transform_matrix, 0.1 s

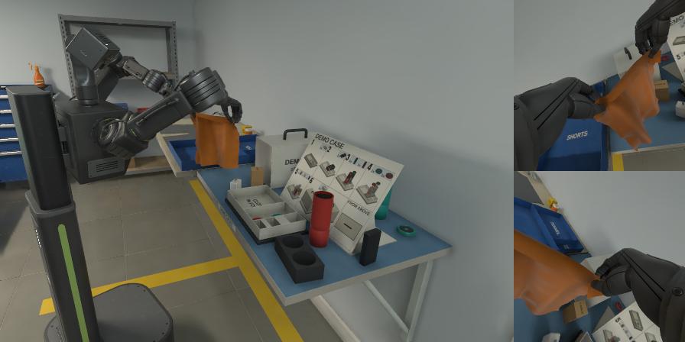R 526 -163 1093, 24 4 -97, 96 17 24, 0, tips 14 37 104, 17 50 104, 4 44 106, -11 42 103, -23 43 92. L 448 3 1092, 22 -24 -94, -97 2 -23, 0, tips 15 -46 102, 19 -57 105, 3 -49 105, -11 -48 102, -23 -49 92. Base. Camera -248 -1148 1357, 64 68 -36, 74 -67 3
right matrix: -0.172 0.956 0.237 0.526 0.985 0.168 0.038 -0.163 -0.004 0.240 -0.971 1.093; gripper: 0.000; thumb: 0.014 0.037 0.104; index: 0.017 0.050 0.104; middle: 0.004 0.044 0.106; ring: -0.011 0.042 0.103; little: -0.023 0.043 0.092
left matrix: -0.080 -0.973 0.219 0.448 -0.969 0.024 -0.245 0.003 0.233 -0.231 -0.945 1.092; gripper: 0.000; thumb: 0.015 -0.046 0.102; index: 0.019 -0.057 0.105; middle: 0.003 -0.049 0.105; ring: -0.011 -0.048 0.102; little: -0.023 -0.049 0.092
base: 0.000 0.000 0.000

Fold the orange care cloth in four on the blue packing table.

right matrix: -0.173 0.956 0.237 0.526 0.985 0.169 0.037 -0.163 -0.005 0.240 -0.971 1.122; thumb: 0.015 0.055 0.095; index: 0.017 0.043 0.102; middle: 0.004 0.037 0.102
left matrix: -0.080 -0.972 0.221 0.449 -0.968 0.024 -0.248 0.004 0.236 -0.234 -0.943 1.122; thumb: 0.015 -0.060 0.095; index: 0.018 -0.046 0.102; middle: 0.004 -0.043 0.102
